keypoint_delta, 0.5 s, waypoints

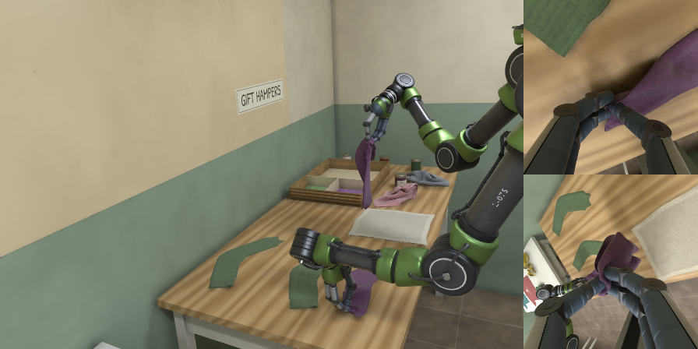R 366 348 1462, -38 89 -26, 73 46 50, 0, tips 0 -14 142, 12 0 144, -12 -1 146. L 173 698 995, 18 98 1, 83 -16 53, 0, tips 0 6 146, 12 -4 147, -12 -5 148. Base. Camera 1500, -2 29 96, 100 8 0

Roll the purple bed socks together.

R500500500t500517492i500486492m500483490 L500500499529494519472505482t500524499i500477499m500479498 B500500500
